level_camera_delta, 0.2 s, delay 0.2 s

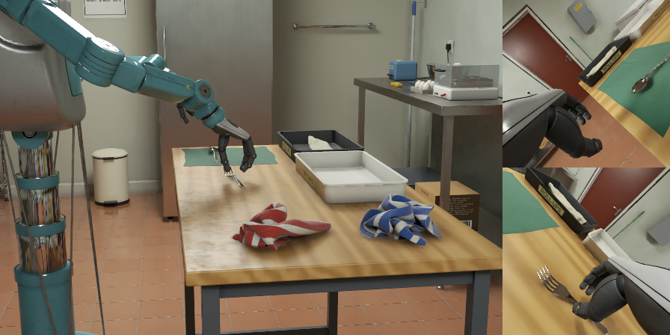R -45 398 1872, 0 100 0, 97 0 25, 26, tips 15 26 125, 21 67 126, 4 67 126. L -197 345 2421, 17 98 0, -98 17 1, 40, tips 15 -19 125, 21 -74 125, 4 -74 125. Base. Camera 437, 0 21 98, 100 1 0

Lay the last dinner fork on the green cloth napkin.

R500521498500499499500t500500500i500500500m501500500 Lt500500500i500500500m500501500
